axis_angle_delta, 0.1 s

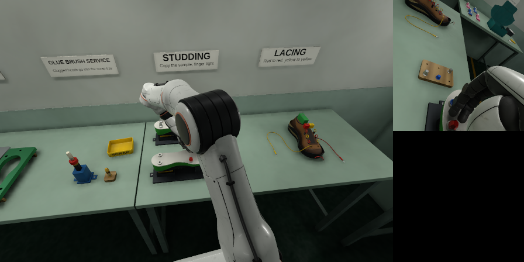R 598 42 145, 0 1 -100, -50 -87 -1, 22, tips 21 45 176, 34 88 178, 9 88 178, -14 57 94, -31 56 84. Base. Camera 24 139 761, 73 -17 -67, -22 -97 0

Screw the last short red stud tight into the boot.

position: -0.1 0.0 0.1; rotation: -0.02 -0.02 1.00 27.1; gripper: 2.1; thumb: 0.0 0.0 0.0; index: 0.0 0.0 0.0; middle: 0.0 0.0 0.0; ring: 0.0 0.0 -0.1; little: 0.0 0.0 0.0
base: 0.0 0.0 0.0
